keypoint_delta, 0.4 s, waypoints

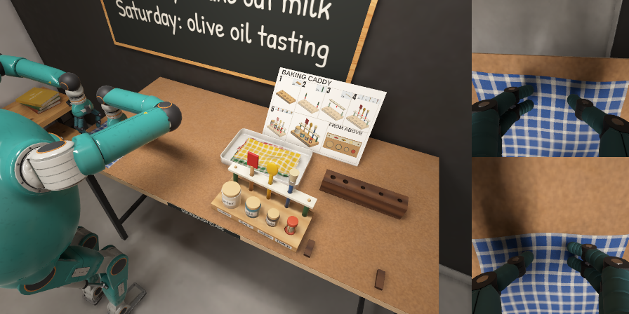R -472 796 870, -1 100 1, -47 0 -88, 46, tips 0 -32 145, 12 31 146, -12 31 147. L -649 797 966, 0 100 0, 47 0 88, 46, tips 0 32 146, 12 -31 147, -12 -31 146. Base. Camera 828, 0 71 70, 100 0 0

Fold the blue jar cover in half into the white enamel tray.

R501511502497501494501500502t500500500i500500500m500500500 L499513501499500497503500505t500500500i500500500m500500500 B500500500
